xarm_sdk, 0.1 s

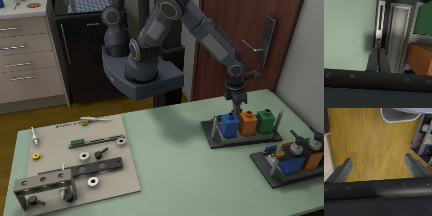R 250 -279 305, 0 0 -100, 0 100 0, 110. L -180 557 63, -19 6 -98, 32 95 0, 3. Base. Camera 510 1196 775, -37 -69 -62, -88 47 1
right.set_servo_cartesian([250.0, -278.5, 305.2, 180.0, 0.0, 180.0])
right.set_gripper_position(850)
left.set_servo_cartesian([-180.1, 557.2, 63.0, -179.8, -11.7, 161.5])
left.set_gripper_position(20)
base.move(0.0, 0.0, 0.0)

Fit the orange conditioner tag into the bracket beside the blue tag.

right.set_servo_cartesian([250.1, -278.7, 305.3, 180.0, 0.0, 180.0])
left.set_servo_cartesian([-182.0, 557.6, 59.9, -180.0, -11.9, 161.5])
left.set_gripper_position(0)
base.move(0.1, 0.0, 0.0)
